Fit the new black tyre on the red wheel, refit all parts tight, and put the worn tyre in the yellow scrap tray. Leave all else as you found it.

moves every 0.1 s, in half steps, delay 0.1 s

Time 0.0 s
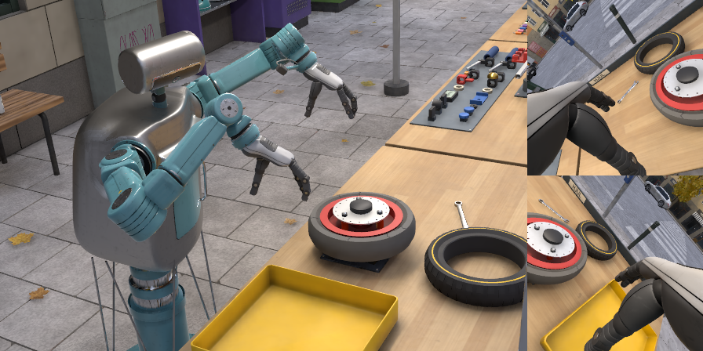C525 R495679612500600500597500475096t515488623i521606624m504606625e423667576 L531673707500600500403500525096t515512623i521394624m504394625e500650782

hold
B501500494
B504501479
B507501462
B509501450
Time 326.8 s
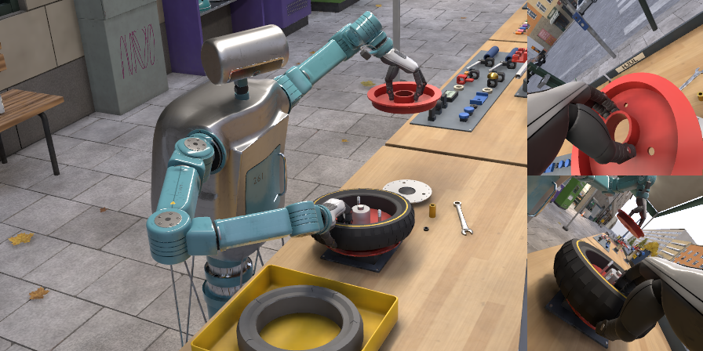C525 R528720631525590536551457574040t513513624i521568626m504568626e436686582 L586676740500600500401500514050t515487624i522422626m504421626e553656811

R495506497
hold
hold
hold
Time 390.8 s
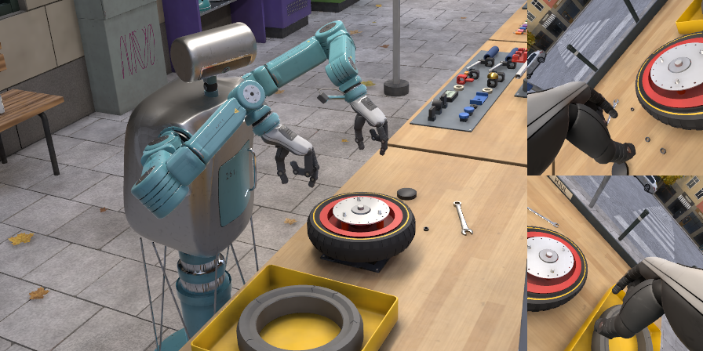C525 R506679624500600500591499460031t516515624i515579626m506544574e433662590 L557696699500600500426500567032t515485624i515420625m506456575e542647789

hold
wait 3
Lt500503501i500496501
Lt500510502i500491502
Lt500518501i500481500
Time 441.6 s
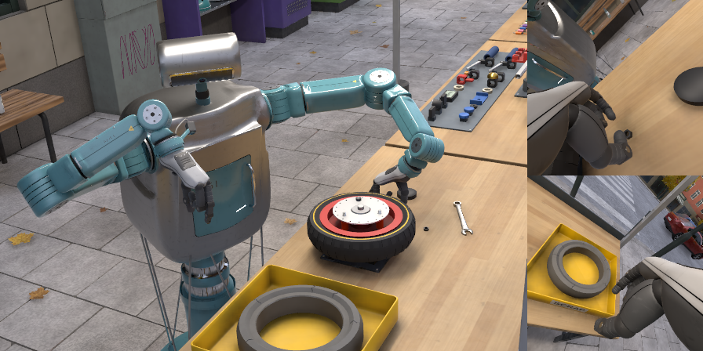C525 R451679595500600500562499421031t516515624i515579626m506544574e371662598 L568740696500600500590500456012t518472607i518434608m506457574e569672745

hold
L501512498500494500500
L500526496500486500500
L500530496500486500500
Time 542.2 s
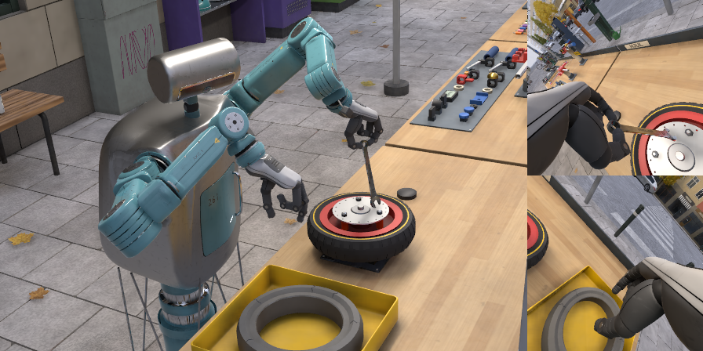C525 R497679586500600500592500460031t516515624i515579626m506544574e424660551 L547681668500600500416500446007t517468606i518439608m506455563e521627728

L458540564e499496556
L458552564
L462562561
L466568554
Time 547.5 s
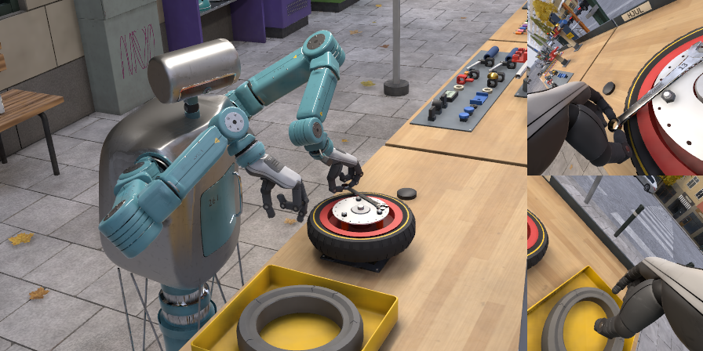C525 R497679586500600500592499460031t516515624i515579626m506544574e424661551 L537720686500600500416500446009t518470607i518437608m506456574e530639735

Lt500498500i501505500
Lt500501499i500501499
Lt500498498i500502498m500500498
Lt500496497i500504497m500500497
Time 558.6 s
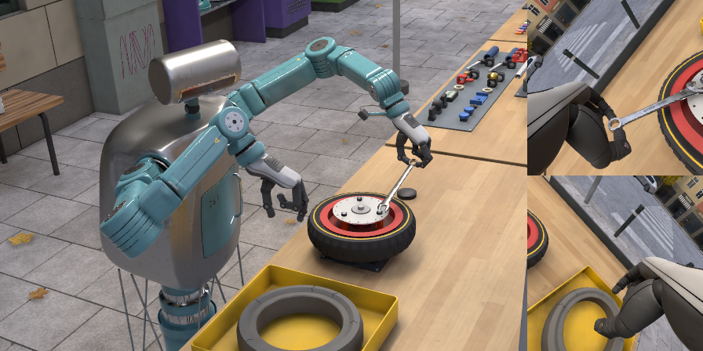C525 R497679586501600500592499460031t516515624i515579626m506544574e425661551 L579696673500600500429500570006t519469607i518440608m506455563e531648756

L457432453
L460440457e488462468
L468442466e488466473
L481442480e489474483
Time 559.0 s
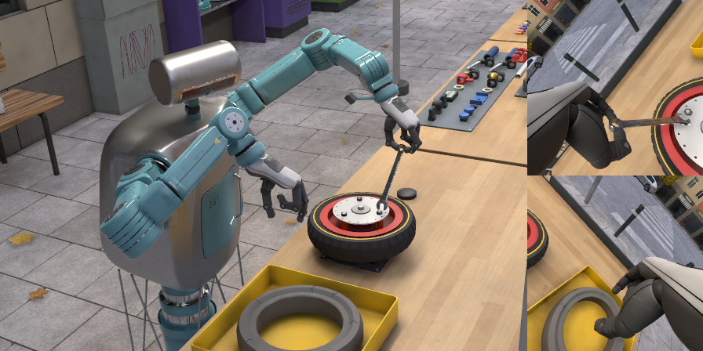C525 R497679586500600500592500460031t516515624i515579626m506544574e425661551 L571683664500600500428500570006t519468607i518440608m506455563e529640750

L492442493499500502500e492480486
L498456499e492486493
L500472500
L502488501
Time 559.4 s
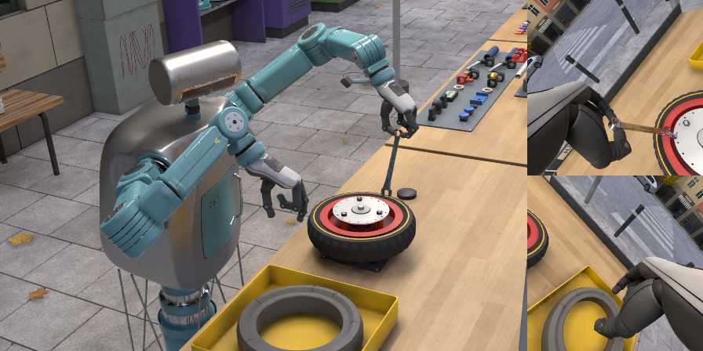C525 R497679586500600500592499460031t516515624i515579626m506544574e425661551 L569673663499600500428500570006t519468607i518440608m506455563e527637748

L502496501t500497499i502507496
hold
hold
B498498501
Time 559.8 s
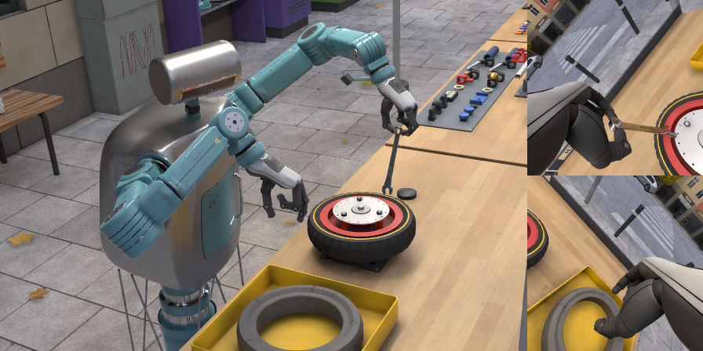C525 R497679586500600500592499460031t516515624i515579626m506544574e425661551 L570673664500600500428500570006t519469607i519440608m506455563e527637748

B491491505
B481481510
B472471515
B465464518
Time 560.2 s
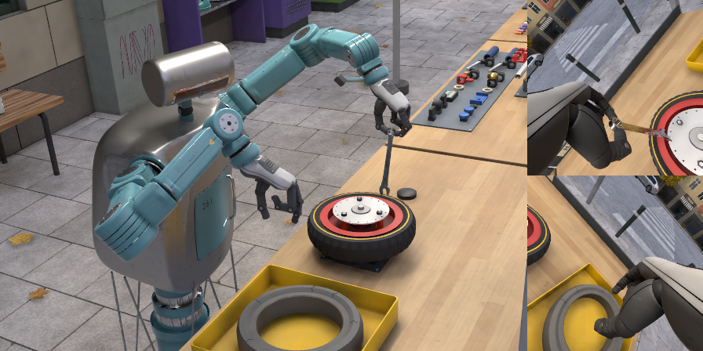C525 R491679584500600500593500463031t516515624i515579626m506544574e419661547 L561673664499600500427500568006t519469607i519440607m506455563e516637747

B461459521
B459457522
B459457522
B462461520
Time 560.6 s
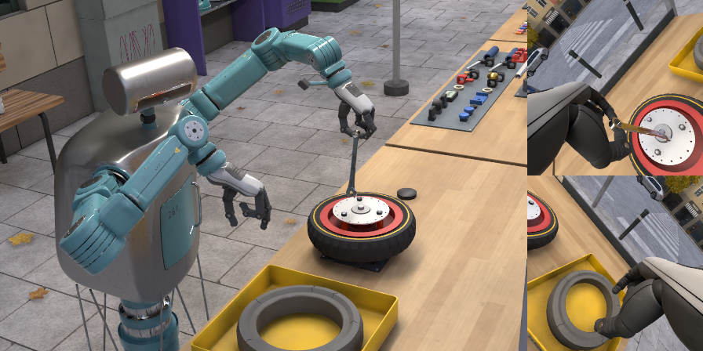C525 R474679579500600500595499469031t516515624i515579626m506544574e405661537 L538673663500600500422500563006t519469607i519440607m506455563e488637743

B468467518
B476475514
B485484509
hold
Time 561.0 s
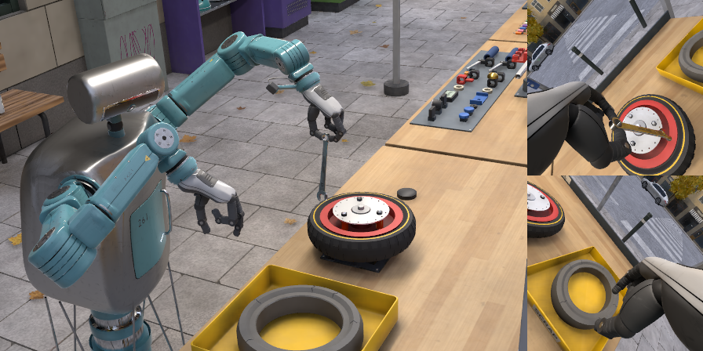C525 R463679574501600500596499473031t516515624i515579626m506544574e396661530 L524673661500600500420500559006t519469607i519440607m506455563e471637739

hold
hold
hold
hold
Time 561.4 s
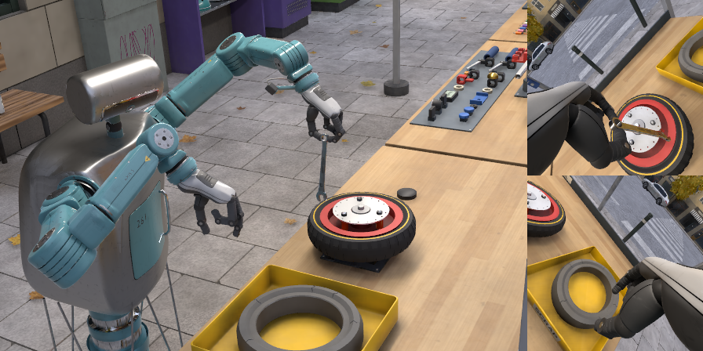C525 R464679575500600500596500473031t516515624i515579626m506544574e397661530 L525673662499600500420500559006t519469607i519440607m506455563e471637739

hold
hold
L500494500500496500500
L499488502500490500500
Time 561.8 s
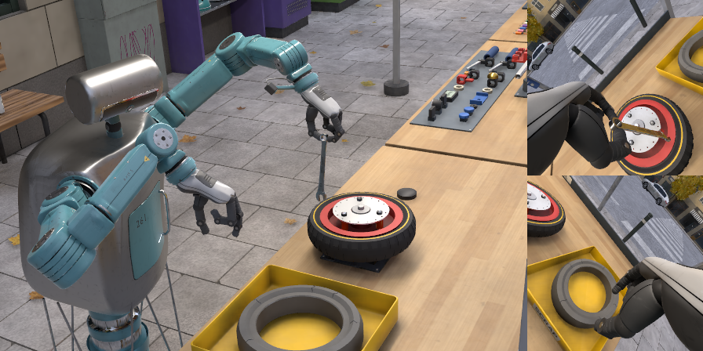C525 R464679575500600500596499473031t516515624i515579626m506544574e397661530 L525672661499600500419500559006t519469607i519440607m506455563e471637739

L500490504500474500500
L501498507500460500500
L500500509500450500500
L500500509500444500500e483468472
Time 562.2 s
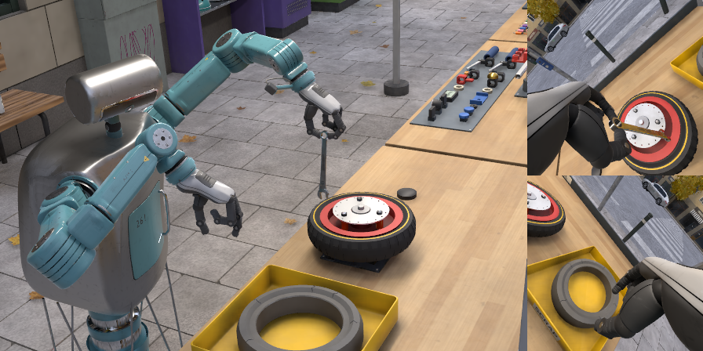C525 R464679575500600500596499473031t516515624i515579626m506544574e397661530 L525671663499600500406500535006t519469607i519440607m506455563e469633737

L500498509500442500500
L500498509501442498500
L500500512500442500500
L500500512500442500500
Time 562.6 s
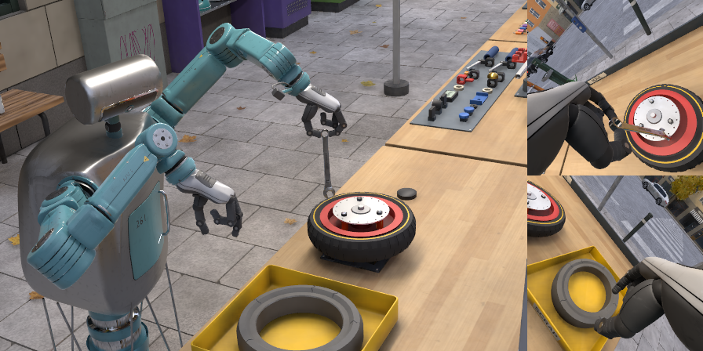C525 R464679575500600500596499473031t516515624i515579626m506544574e397661530 L525671665500600500400500493006t519469607i519440607m506455563e466627729

L500500509500442500500e490482451
L498500508500444500500e501494453
L500498509500444500500e509506455
L501500510500444500500
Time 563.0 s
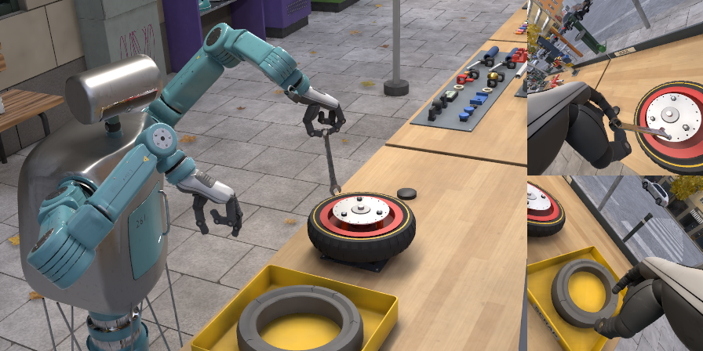C525 R464679575501600500596499473031t516515624i515579626m506544574e397661530 L524671667500600499412499453006t519469607i519440607m506455563e466626720

L501500510502446501500
L500500509502452501500
L500502504501466498500
L501504503501482498500
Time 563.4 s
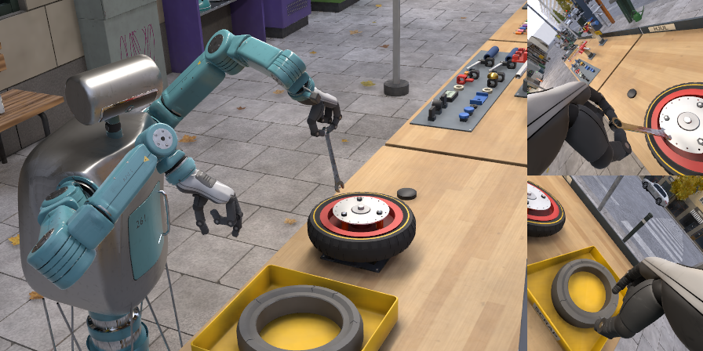C525 R464679575501600500596499473031t516515624i515579626m506544574e397661530 L525671669500600500433500426006t519469607i519440607m506455563e467628711

L499504502
hold
L500500500
hold
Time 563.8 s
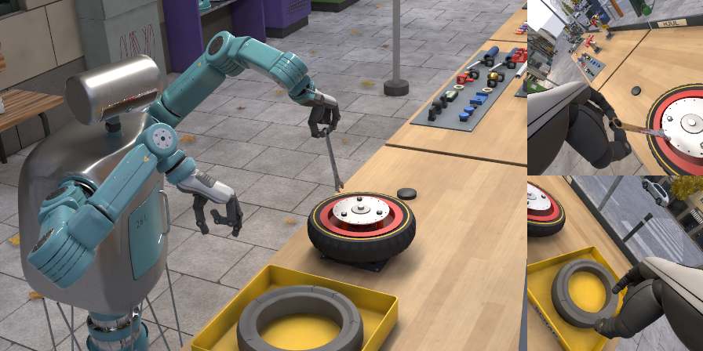C525 R464679575501600500596499473031t516515624i515579626m506544574e397661530 L525672669500600500435500424006t519469607i519440607m506455563e467628710

hold
hold
L502508496
L505520491
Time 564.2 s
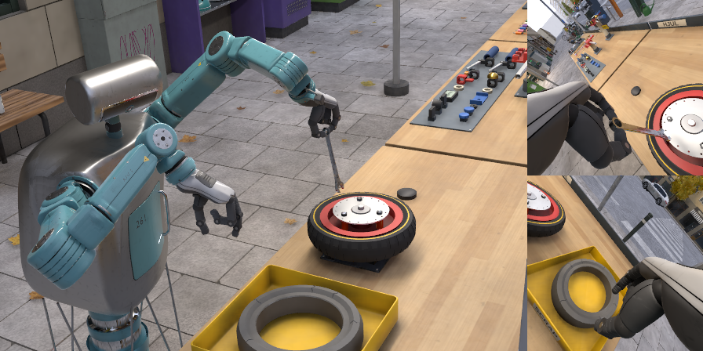C525 R464679575501600500596499473031t516515624i515579626m506544574e397661530 L525673669500600500435500424006t519469607i519440607m506455563e467628710

L509532489500502500500
L509536489
L500534496499502502500
L489528508
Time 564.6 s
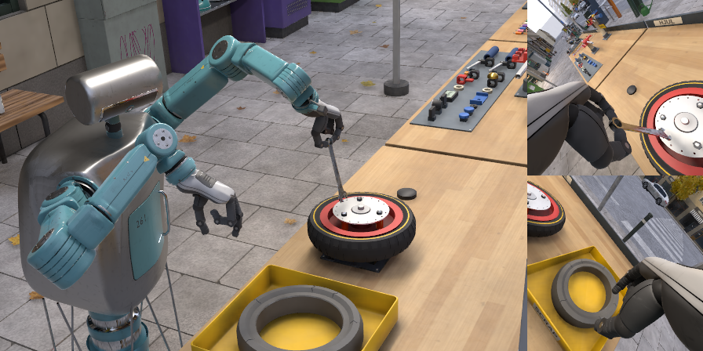C525 R464679575500600500596500473031t516515624i515579626m506544574e397661530 L526680667500600500434500425006t519469607i519440607m506455563e470631709

L470526525e495488538
L455530539e489482553
L446544548500500500500e489486565
L444556551
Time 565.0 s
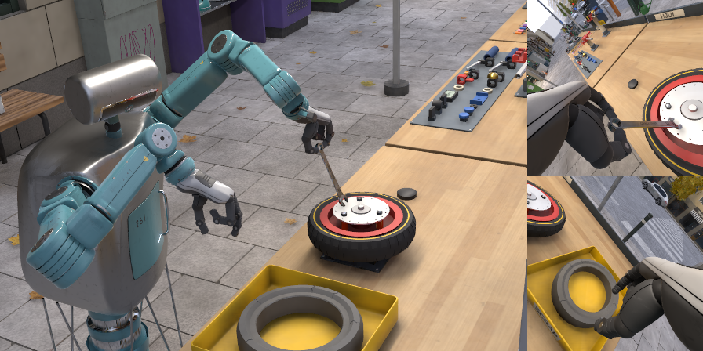C525 R464679575500600500596500473031t516515624i515579626m506544574e397661530 L518686674500600500434500425006t519469607i519440607m506455563e468628720

L444564547
L449570543
L461572533
L472570526e509516516
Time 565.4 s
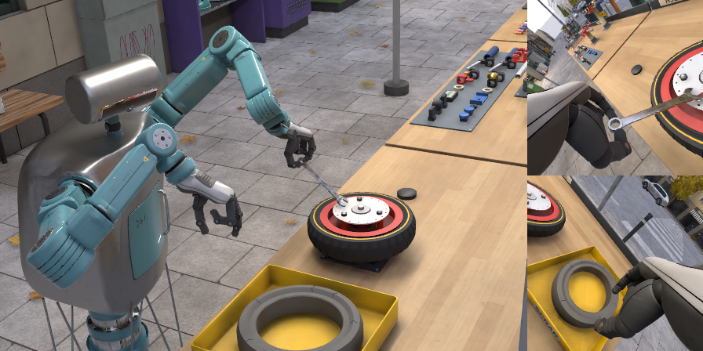C525 R464679575501600500596499473031t516515624i515579626m506544574e397661530 L507701683500600500434500425006t519469608i519441607m506455563e469631730

L481560517
L487550511e518526505
L492544507e522534510
L494542506e521534507
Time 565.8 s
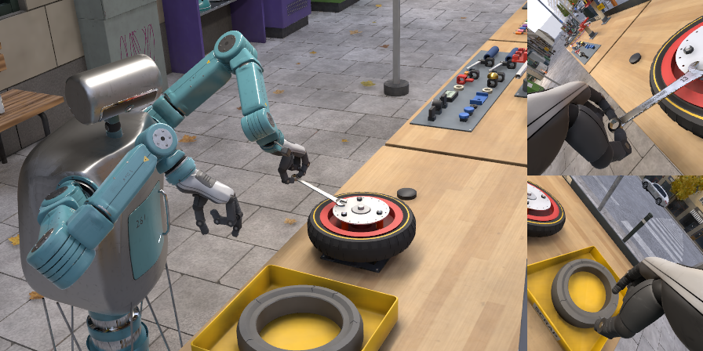C525 R464679575501600500596499473031t516515624i515579626m506544574e397661530 L504713686500600500434500425006t519469608i519441607m506455563e472636732

L495536504e513520501
L496526503
L497514501
Lt501496497i500506497
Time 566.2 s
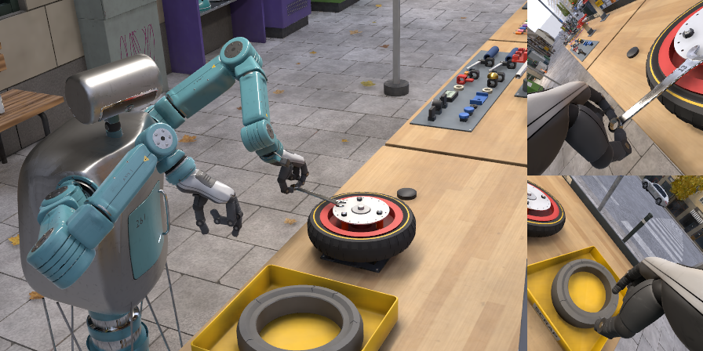C525 R464679575501600500596499473031t516515624i515579626m506544574e397661530 L503718687500600500434500425006t519469608i519441607m506455563e474639732

hold
hold
L506500506500502500500
L513500514
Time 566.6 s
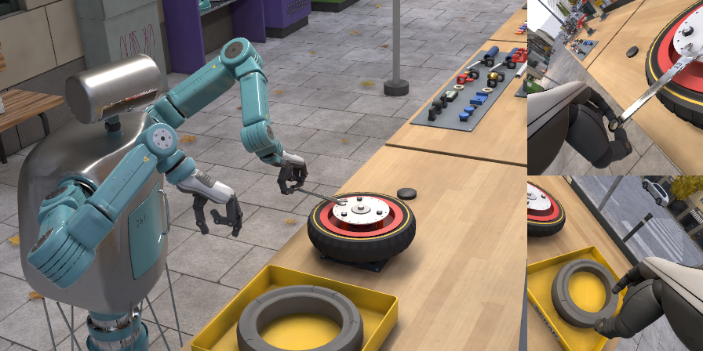C525 R464679575501600500596499473031t516515624i515579626m506544574e397661530 L504719687500600500434500425006t520469607i518441607m506455563e474639732

L522502526500504500500e500516532
L529502534500504500500e503528545
L529502534500504500500
L525500525500504500500
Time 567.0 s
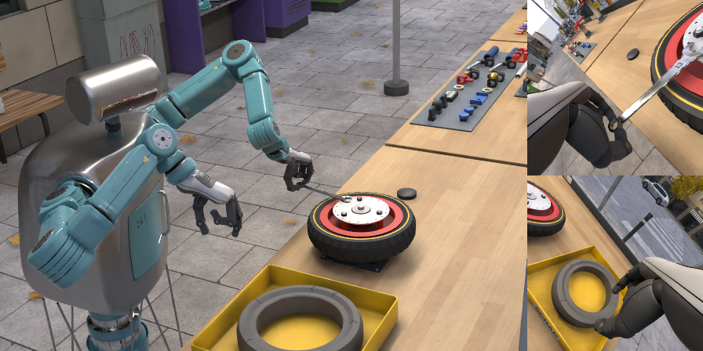C525 R464679575500600500596500473031t516515624i515579626m506544574e397661530 L509719693500600500431500427006t520469607i518441607m506455563e474643740

L517500511
L512500500
L508502498
hold
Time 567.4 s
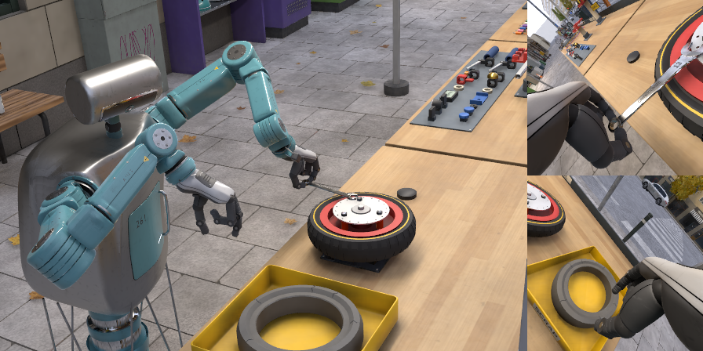C525 R464679575501600500596499473031t516515624i515579626m506544574e397661530 L512719694500600500431500428006t520469607i518441607m506455563e474644741

L500500500
hold
hold
L497500501500504500500
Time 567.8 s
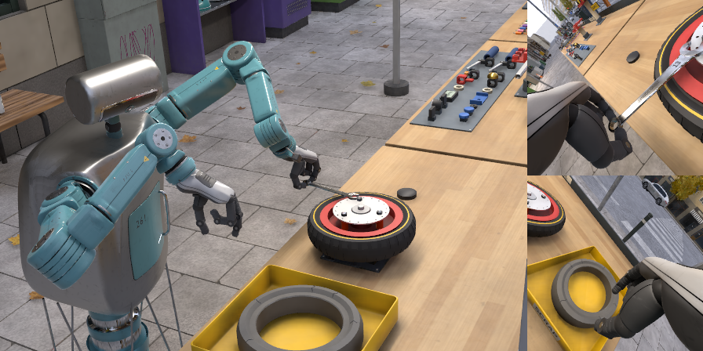C525 R464679575501600500596499473031t516515624i515579626m506544574e397661530 L512719694500600500431500428006t520469607i518441607m506455563e474644741

L496500503500510500500
L495500504500510500500
L498500504500510500500e499510513
L503500499e503514511
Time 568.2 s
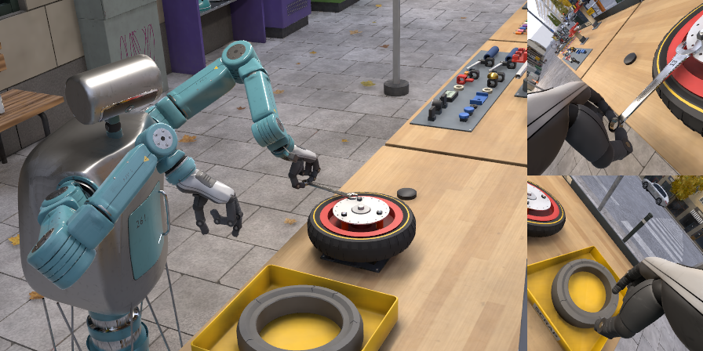C525 R464679575501600500596499473031t516515624i515579626m506544574e397661530 L511719695500600500426500433006t521469607i518441607m506455563e474645744

L505500498t499497498e505516507
L505500498
hold
hold
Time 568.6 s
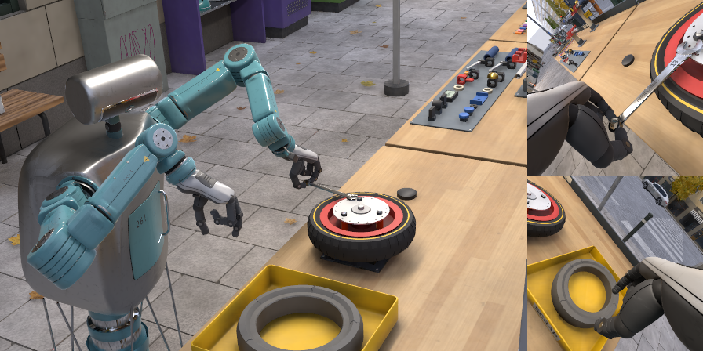C525 R464679575501600500596499473031t516515624i515579626m506544574e397661530 L512719695500600500425500434006t521469607i518441607m506455563e475647744

hold
L500504500
L497508501
L495506502
L495500502500502500500
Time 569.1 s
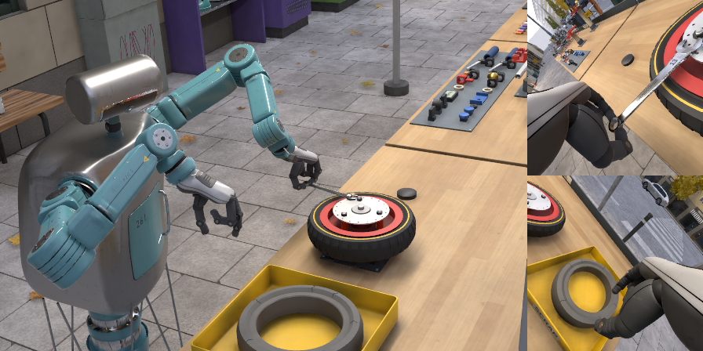C525 R464679575501600500596499473031t516515624i515579626m506544574e397661530 L512720695500600500425500433006t521469607i518441607m506455563e475647744

L500494500
L504492497
L504494497
L503498499
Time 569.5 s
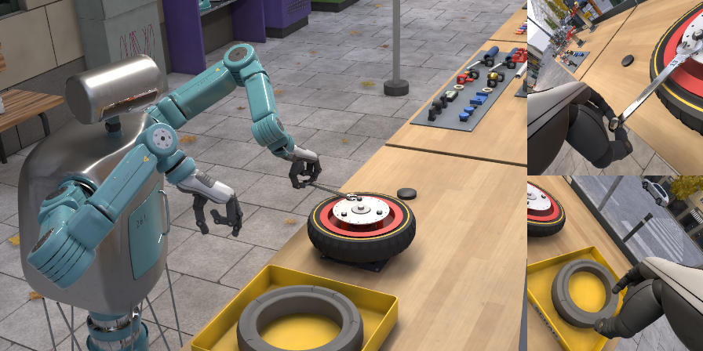C525 R464679575501600500596499473031t516515624i515579626m506544574e397661530 L512719695500600500425500434006t521469607i518441607m506455563e474647744

hold
hold
L500506500t498497499
L497510501
L495506502
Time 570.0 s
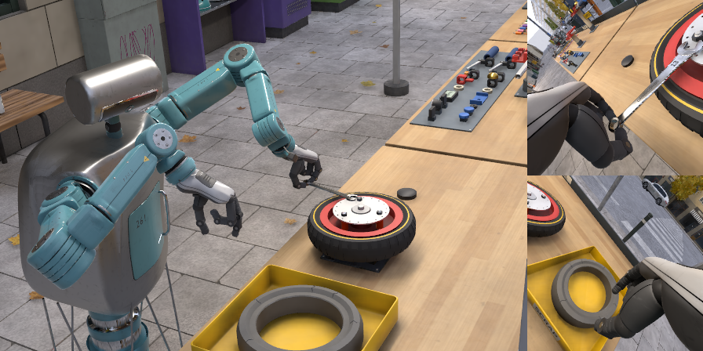C525 R464679575501600500596499473031t516515624i515579626m506544574e397661530 L512720695500600500425500434006t520469607i518441607m506455563e475647744

L494500503500498500500
L499494502
L505492498
L506494497
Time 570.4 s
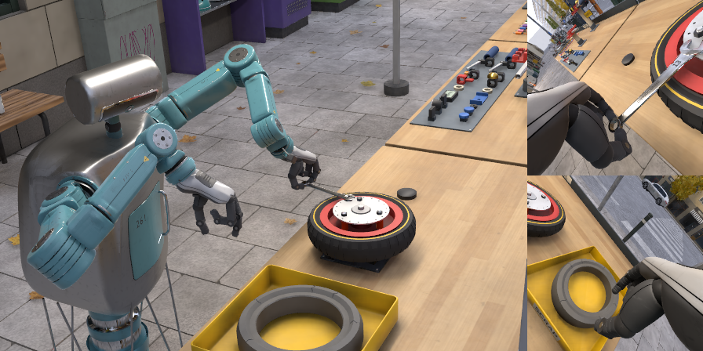C525 R464679575501600500596499473031t516515624i515579626m506544574e397661530 L512720695500600500425500433006t519469608i518441607m506455563e475647745

hold
hold
hold
L496500503500498500500
L493500505500494500500
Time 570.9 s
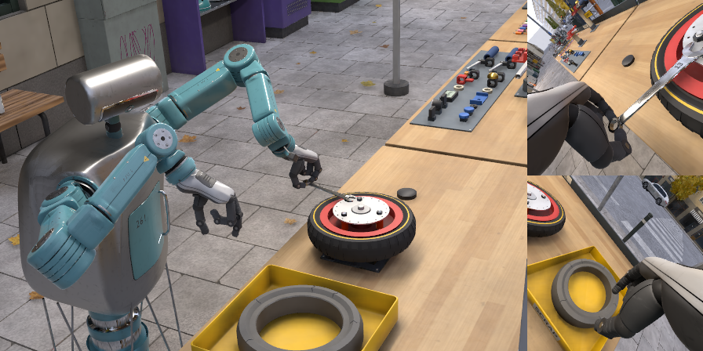C525 R464679575501600500596499473031t516515624i515579626m506544574e397661530 L512719695500600500425500433006t519469608i518441607m506455563e475647744

L499500502
L506500497
hold
hold
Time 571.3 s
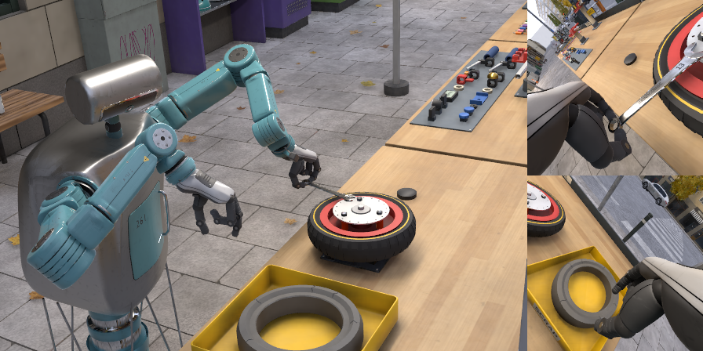C525 R464679575500600500596499473031t516515624i515579626m506544574e397661530 L512719695500600500427500431006t519469608i518441607m506455563e475647744

hold
L495500502500496500500
L492500502
L497500501500496500500
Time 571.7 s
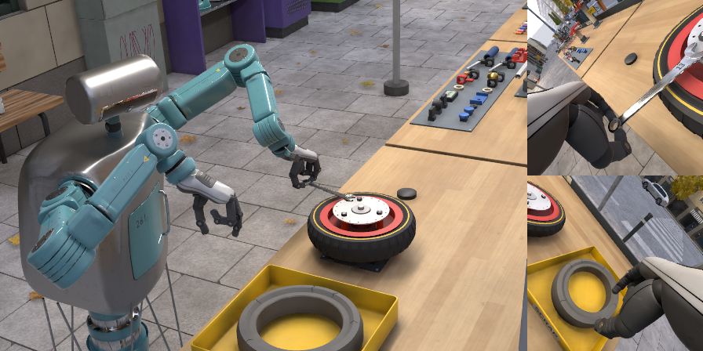C525 R464679575500600500596499473031t516515624i515579626m506544574e397661530 L511719695500600500428500430006t519469608i518441607m506455563e475647744

L505500498
L506500497
hold
hold
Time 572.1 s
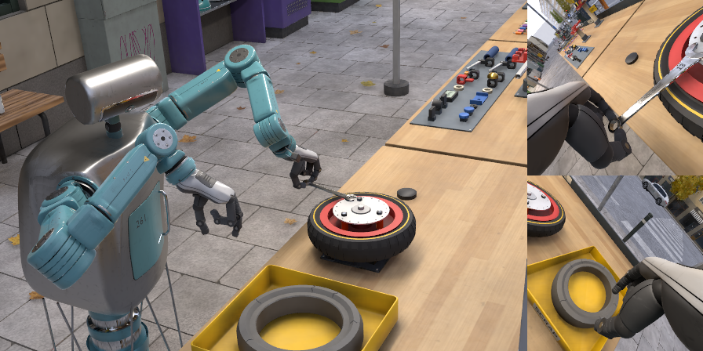C525 R464679575501600500596499473031t516515624i515579626m506544574e397661530 L512719695500600500429500430006t519469608i518441607m506455563e475647743

hold
L505500498
L512500495
L515500494
L512500495
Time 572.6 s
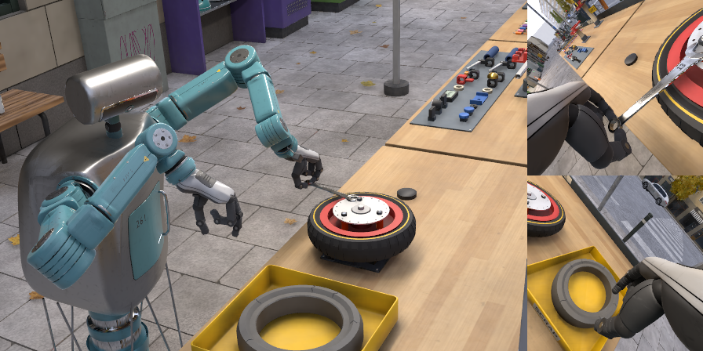C525 R464679575501600500596499473031t516515624i515579626m506544574e397661530 L514719694500600500429500429006t519469608i518441607m506455563e476648742

hold
hold
hold
L504500497
L506500497
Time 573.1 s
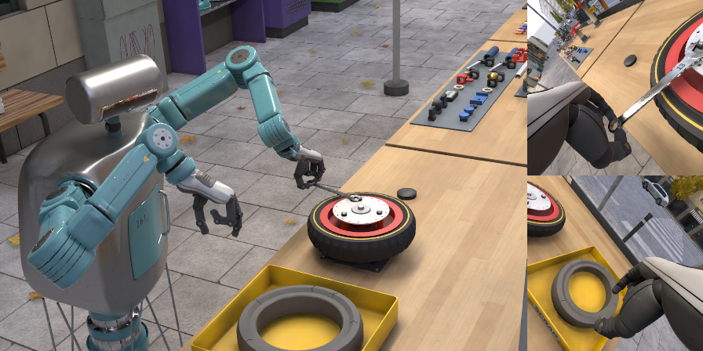C525 R464679575501600500596499473031t516515624i515579626m506544574e397661530 L515719694500600500429500429006t519469608i518441607m506455563e476648742

L506500497
hold
L505500503500504500500
L510500508500508500500
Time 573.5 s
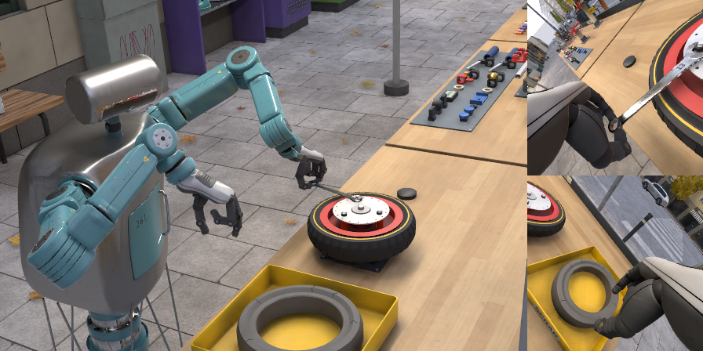C525 R464679575501600500596499473031t516515624i515579626m506544574e397661530 L516719693500600500428500430006t519469608i518441607m506455563e476648741

L516498513500514500500t501496498
L522498519500522500500e488500530
L529500523500528500500
L534500526501530498500e487518543
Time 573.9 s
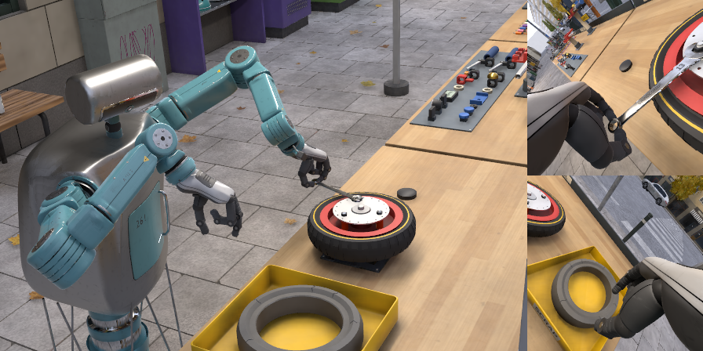C525 R464679575501600500596499473031t516515624i515579626m506544574e397661530 L520719696500600500420499440006t519469608i518441607m506455563e474649747

L539500524501532498500e489528544
L540500522500532500500e489528540
L538500519500528500500e490520531
L532500513500524500500e492510518
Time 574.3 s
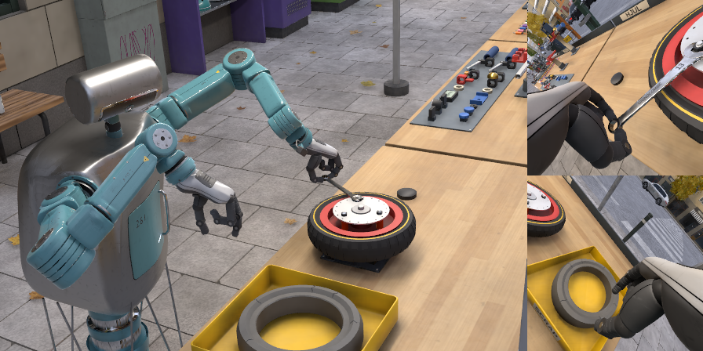C525 R464679575501600500596499473031t516515624i515579626m506544574e397661530 L527719701500600500409500460006t519470608i518441607m506455563e472654756

L525500509500518500500
L518498505500510500500
L510500503498504499500
hold
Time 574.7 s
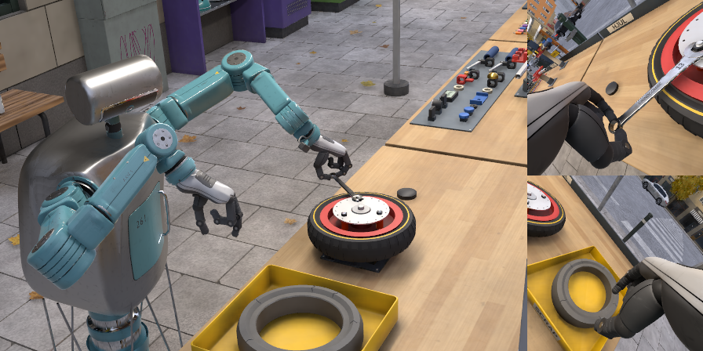C525 R463679575501600500596499473031t516515624i515579626m506544574e397661530 L532719703500600500404500471007t519470608i518441607m506455563e471655758

L501500498500500500500
hold
L503500499500500500500
L511500501500506500500
L519500503500512500500
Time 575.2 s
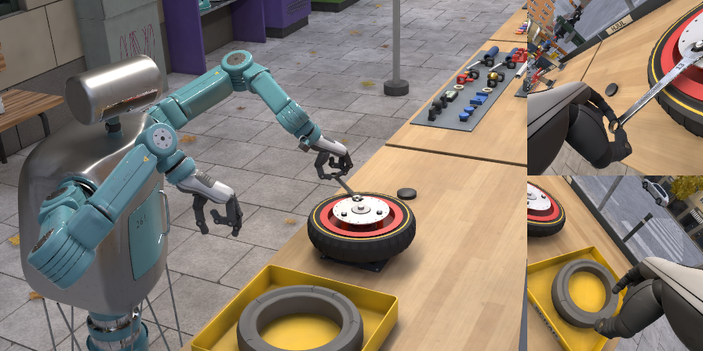C525 R463679575501600500596499473031t516515624i515579626m506544574e397661530 L532719703500600500404500472007t519470608i518441607m506455563e471655758

L516500504500510500500
hold
hold
hold
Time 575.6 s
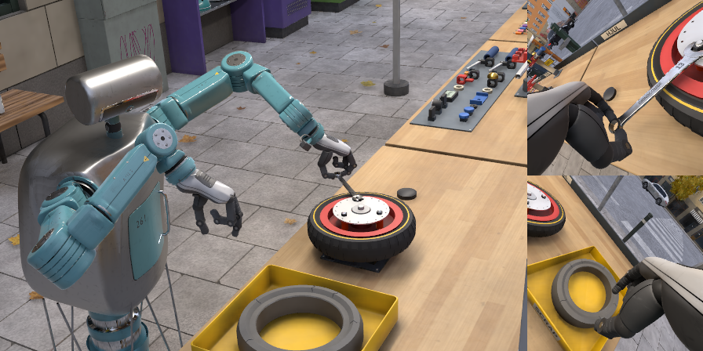C525 R463679575501600500596499473031t516515624i515579626m506544574e397661530 L534719704500600500402500478007t519470608i518441607m506455563e470656759

L513500501499506502500
L521500503500512500500
L519498503500510500500
hold
